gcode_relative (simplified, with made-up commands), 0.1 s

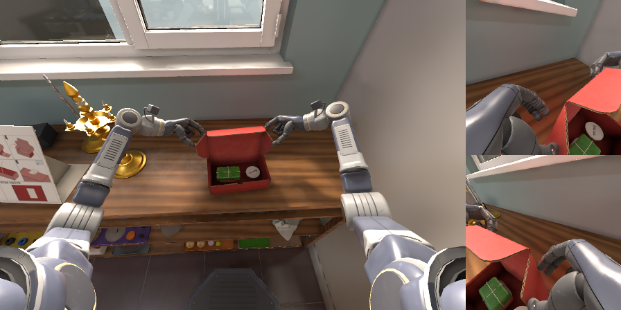R 589 -142 163, -38 67 -64, 88 48 -1, 43, tips 15 18 124, 23 75 125, 6 75 125, -10 40 66, -21 39 60. L 574 127 165, -29 -71 -64, -93 36 1, 41, tips 15 -19 125, 23 -75 125, 6 -75 126, -10 -40 66, -21 -39 59. Base. Head 0 50. Camera 112 -1 632, 64 0 -77, 0 -100 0

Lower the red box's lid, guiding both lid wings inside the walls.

T1 G91 G1 X-5.0 Y8.2 Z-0.3 A0.0 B-0.9 C0.2 S42.0
T2 G91 G1 X-2.1 Y-9.2 Z0.3 A0.0 B0.0 C0.2 S41.3
